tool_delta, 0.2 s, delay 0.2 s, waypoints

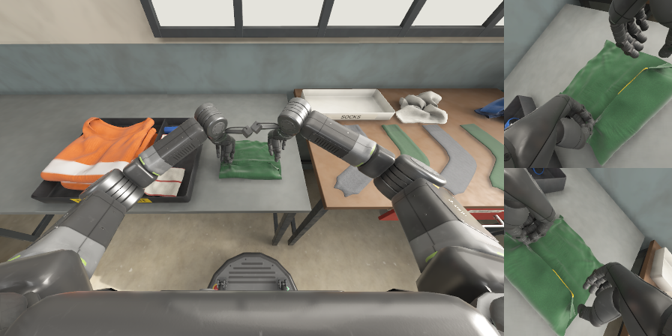R 88 503 413, 6 96 -27, -20 28 94, 28, tips 15 25 124, 21 69 126, 4 69 125, -12 69 122, -28 71 109. L -94 525 400, -8 93 -35, -19 -36 -91, 0, tips 16 -51 119, 22 -57 125, 4 -50 122, -13 -54 122, -29 -58 110. Base. Head 0 52. Camera 561, 0 82 57, 100 0 0

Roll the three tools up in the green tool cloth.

R500499500500500500501t500500500i500500500m500500501r500500500l500500500 L499497498502500501526t499525506i499491500m500483503r500487500l501490499 B501500500
